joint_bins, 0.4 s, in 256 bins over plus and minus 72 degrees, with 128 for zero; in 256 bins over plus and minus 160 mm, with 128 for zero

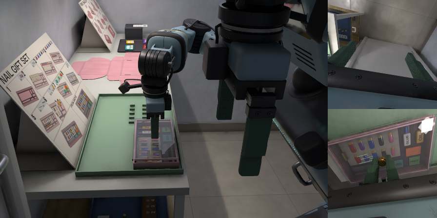R joints 145 44 -99 114 -76 89 68, 475 -188 59, 0 0 -100, 1 -100 0, 17. L joints 27 141 47 99 146 -102 42, 387 261 332, 0 0 -100, 0 100 0, 110. Torso joints 250. Base. Camera 494 582 536, -5 -88 -46, -100 5 2

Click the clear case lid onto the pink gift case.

127 128 127 129 127 127 129 19 128 128 128 128 128 128 128 255 128 128 128 128
